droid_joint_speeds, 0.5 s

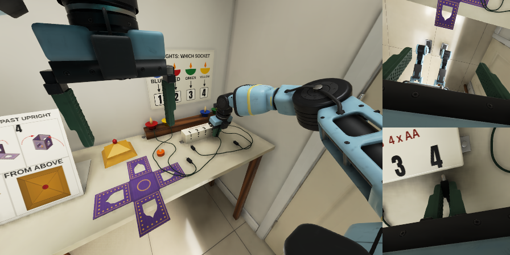R joints -32 139 42 59 121 -58 7, 687 -450 816, 24 0 -97, -1 -100 0, 12. L joints 160 2 -81 75 123 -107 80, 429 -48 1104, 0 0 -100, 0 -100 0, 110. Torso joints 278. Base. Camera 231 -44 1203, 76 -42 -50, -48 -88 0

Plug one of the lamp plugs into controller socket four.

[-0.14, 0.14, 0.08, -0.33, 0.09, -0.11, -0.13, 1.00, 0.00, -0.01, 0.00, -0.01, 0.00, 0.00, -0.01, 0.00, 0.000, 0.000, 0.000, 0.000]
